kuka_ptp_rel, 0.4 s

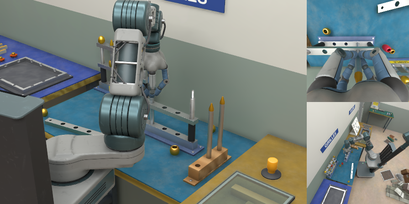R joints 59 -75 23 93 -1 64 -14, 539 -27 969, 1 1 -100, 86 51 1, 11, tips 0 -14 157, 15 0 157, 0 16 157, -15 0 157. Torso joints 582. Base. Camera -829 -721 1709, 80 40 -45, 45 -90 -1

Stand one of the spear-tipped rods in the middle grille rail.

PTP_REL {A1 -1.02, A2 1.10, A3 -2.14, A4 -1.64, A5 -0.07, A6 3.74, A7 0.00}
GRIP(35.2)
SET_thumb({thumb_x 0.0, thumb_y -15.9, thumb_z 1.4})
SET_index({index_x 15.8, index_y 0.0, index_z 2.0})
SET_middle({middle_x 0.0, middle_y 16.3, middle_z 2.4})
SET_ring({ring_x -15.8, ring_y 0.0, ring_z 2.0})
